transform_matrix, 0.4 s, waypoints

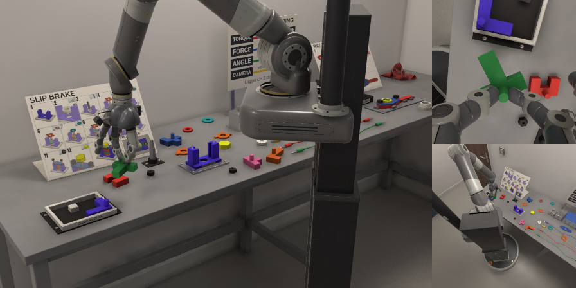R 541 -23 945, 5 1 -100, 81 -58 4, 10, tips 0 -19 176, 30 95 176, 0 15 178, -30 95 176. Base. Camera 34 1389 1582, 14 -92 -38, -99 -15 -1
matrix: 0.583 0.811 0.054 0.541 0.812 -0.584 0.005 -0.023 0.036 0.041 -0.999 0.945; gripper: 0.010; thumb: 0.000 -0.019 0.176; index: 0.030 0.095 0.176; middle: 0.000 0.015 0.178; ring: -0.030 0.095 0.176
base: 0.000 0.000 0.000

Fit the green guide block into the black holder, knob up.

matrix: 0.885 0.460 0.070 0.603 0.461 -0.888 -0.001 0.048 0.062 0.033 -0.998 0.924; gripper: 0.000; thumb: 0.000 -0.013 0.174; middle: 0.000 0.007 0.176
